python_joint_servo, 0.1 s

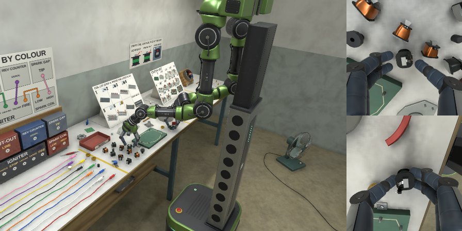R joints -43 -12 92 -27 -48 -135, 358 -10 20, 0 0 -100, -98 -20 0, 19, tips 0 -19 145, 12 17 146, -12 18 146. L joints 21 -10 93 -7 -43 -170, 430 363 36, 0 0 -100, 88 47 0, 37, tips 0 27 145, 12 -27 147, -12 -27 147. Torso joints 774. Base. Camera -418 1414 914, 43 -79 -45, -85 -51 9
right.servo_j([-0.757, -0.217, 1.607, -0.476, -0.829, -2.363])
right.gripper.move(0.019)
right.move_thumb(0.000, -0.019, 0.145)
right.move_index(0.012, 0.017, 0.146)
right.move_middle(-0.012, 0.018, 0.146)
left.servo_j([0.363, -0.177, 1.620, -0.117, -0.749, -2.960])
left.gripper.move(0.037)
left.move_thumb(0.000, 0.027, 0.145)
left.move_index(0.012, -0.027, 0.147)
left.move_middle(-0.012, -0.027, 0.147)
torso.move(0.774)
base.move(0.000, 0.000, 0.000)

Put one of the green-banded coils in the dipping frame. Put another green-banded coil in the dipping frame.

right.servo_j([-0.758, -0.225, 1.648, -0.463, -0.858, -2.381])
right.gripper.move(0.001)
right.move_thumb(0.000, -0.009, 0.141)
right.move_index(0.012, 0.011, 0.144)
right.move_middle(-0.012, 0.011, 0.144)
left.servo_j([0.364, -0.169, 1.572, -0.122, -0.708, -2.954])
left.move_index(0.012, -0.028, 0.146)
left.move_middle(-0.012, -0.027, 0.146)
